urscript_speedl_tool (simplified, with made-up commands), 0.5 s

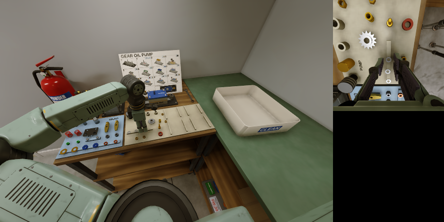R -125 468 357, 0 100 0, 22 0 -98, 26. Camera 511, 0 70 71, 100 0 0

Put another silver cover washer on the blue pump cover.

speedl(in_tool([0.000, -0.001, 0.020, 0.00, 0.00, 0.00]), a=5)
rq_move(201)
